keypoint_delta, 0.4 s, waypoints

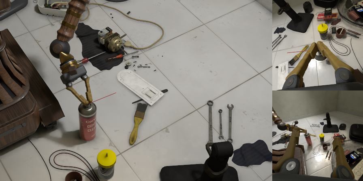R -365 947 603, 95 15 26, 19 36 -91, 100. L -81 1139 839, 50 55 -67, -80 0 -60, 0. Camera 1371, 7 78 62, 100 -8 0

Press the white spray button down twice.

R500500500 L499513501500501501500501501
